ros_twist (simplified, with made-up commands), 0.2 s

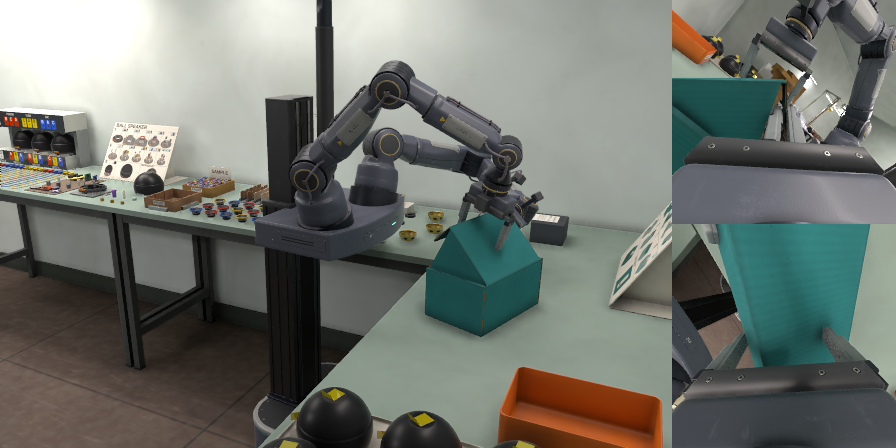R 501 -102 989, -26 8 -96, 93 -26 -27, 110. L 488 32 995, -13 -98 15, -71 20 67, 7. Base. Camera 958 -1512 1475, -51 81 -30, 85 53 -1

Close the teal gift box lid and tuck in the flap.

right_twist: {linear: {x: 0.000, y: 0.000, z: 0.000}, angular: {x: 0.00, y: 0.00, z: 0.00}}
right_gripper: {position: 0.110}
left_twist: {linear: {x: 0.000, y: -0.005, z: 0.003}, angular: {x: -0.01, y: 0.00, z: 0.03}}
left_gripper: {position: 0.012}
cmd_vel: {linear: {x: 0.000, y: 0.000}, angular: {z: 0.00}}
